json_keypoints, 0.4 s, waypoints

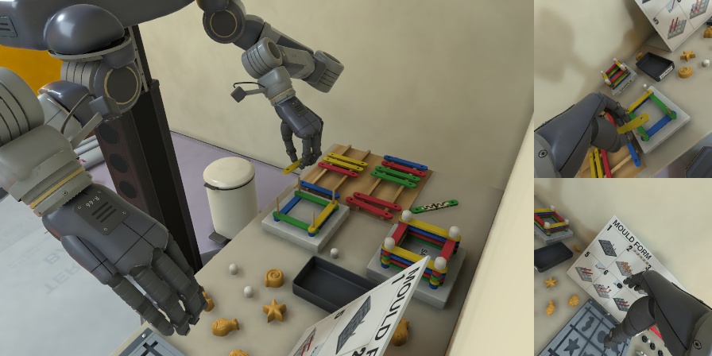R 371 -473 1053, 0 0 -100, 100 0 0, 96, tips 15 -12 123, 21 106 124, 4 106 125, -13 107 122, -28 104 102. L 353 18 917, 0 0 -100, -95 32 0, 14, tips 15 -31 124, 24 -59 126, 6 -60 125, -10 -41 65, -21 -39 58. Base. Camera 629 -660 1397, -38 72 -58, 90 43 -7
{"right": {"points": [371.8, -472.5, 1172.7, 313.5, -472.7, 1052.8, 429.5, -472.7, 1052.5], "thumb": [14.9, -12.0, 123.1], "index": [21.1, 105.6, 124.2], "middle": [3.9, 106.3, 125.3], "ring": [-12.5, 106.7, 121.6], "little": [-28.1, 104.3, 102.2]}, "left": {"points": [353.1, 18.1, 1037.0, 336.9, 23.8, 917.0, 369.3, 12.9, 917.0], "thumb": [14.7, -30.7, 124.5], "index": [23.7, -59.5, 125.6], "middle": [6.4, -60.2, 125.0], "ring": [-9.5, -40.7, 64.8], "little": [-21.0, -39.5, 58.3]}, "base": [0.0, 0.0, 0.000]}

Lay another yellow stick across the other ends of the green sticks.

{"right": {"points": [372.0, -472.3, 1173.4, 313.9, -472.4, 1053.5, 429.9, -472.4, 1053.4]}, "left": {"points": [343.0, -30.6, 1025.0, 327.3, -27.7, 905.0, 359.1, -33.6, 905.0], "thumb": [14.9, -31.7, 124.1], "index": [24.0, -58.4, 125.5], "middle": [6.4, -60.3, 124.6], "ring": [-9.7, -40.0, 65.3], "little": [-21.2, -38.8, 58.7]}, "base": [0.1, 0.4, -0.001]}
